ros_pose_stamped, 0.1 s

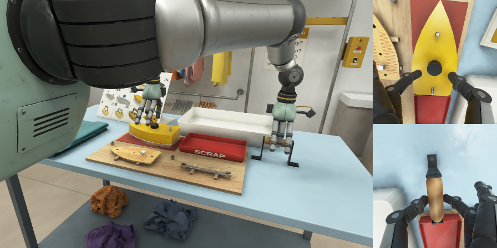R 627 -512 89, -4 0 -100, -100 2 4, 24, tips 0 -20 145, 23 80 144, 0 22 147, -23 86 142. L 621 -18 116, 1 -1 -100, 100 -1 1, 50, tips 0 35 145, 23 -103 129, 0 -33 147, -23 -102 129. Base. Camera -168 -405 417, 89 28 -35, 31 -95 3
right_pose: {position: {x: 0.6270, y: -0.5122, z: 0.0888}, orientation: {x: 0.701, y: -0.713, z: -0.014, w: 0.011}}
right_gripper: {position: 0.0242}
right_thumb: {thumb_x: 0.0000, thumb_y: -0.0204, thumb_z: 0.1446}
right_index: {index_x: 0.0230, index_y: 0.0803, index_z: 0.1441}
right_middle: {middle_x: 0.0000, middle_y: 0.0216, middle_z: 0.1469}
right_ring: {ring_x: -0.0230, ring_y: 0.0856, ring_z: 0.1423}
left_pose: {position: {x: 0.6209, y: -0.0177, z: 0.1160}, orientation: {x: 0.711, y: 0.703, z: -0.002, w: 0.006}}
left_gripper: {position: 0.0499}
left_thumb: {thumb_x: 0.0000, thumb_y: 0.0346, thumb_z: 0.1449}
left_index: {index_x: 0.0230, index_y: -0.1028, index_z: 0.1289}
left_middle: {middle_x: 0.0000, middle_y: -0.0330, middle_z: 0.1467}
left_ring: {ring_x: -0.0230, ring_y: -0.1023, ring_z: 0.1292}
base: {forward: 0.0000, left: 0.0000, turn_left: 0.000}

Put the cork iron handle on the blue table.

right_pose: {position: {x: 0.6268, y: -0.5122, z: 0.0892}, orientation: {x: 0.701, y: -0.713, z: -0.014, w: 0.011}}
right_gripper: {position: 0.0245}
right_thumb: {thumb_x: 0.0000, thumb_y: -0.0204, thumb_z: 0.1440}
right_index: {index_x: 0.0230, index_y: 0.0811, index_z: 0.1441}
right_middle: {middle_x: 0.0000, middle_y: 0.0213, middle_z: 0.1469}
right_ring: {ring_x: -0.0230, ring_y: 0.0862, ring_z: 0.1415}
left_pose: {position: {x: 0.6201, y: -0.0180, z: 0.0992}, orientation: {x: 0.711, y: 0.703, z: -0.002, w: 0.007}}
left_thumb: {thumb_x: 0.0000, thumb_y: 0.0344, thumb_z: 0.1446}
left_index: {index_x: 0.0230, index_y: -0.1034, index_z: 0.1282}
left_middle: {middle_x: 0.0000, middle_y: -0.0326, middle_z: 0.1467}
left_ring: {ring_x: -0.0230, ring_y: -0.1025, ring_z: 0.1290}
base: {forward: 0.0000, left: 0.0002, turn_left: 0.000}
